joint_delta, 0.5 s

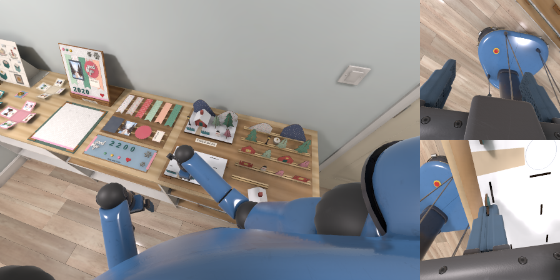R joints -33 10 87 0 -97 152, 430 10 77, -1 0 -100, 87 -49 -1, 2. L joints 4 -20 132 0 -112 -4, 299 232 156, 0 -1 -100, 0 -100 1, 94. Torso joints 786. Base. Camera 99 -15 898, 53 -12 -84, -22 -98 0

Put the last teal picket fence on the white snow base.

R497509471503523506498 L501500500500500499500 B500500500
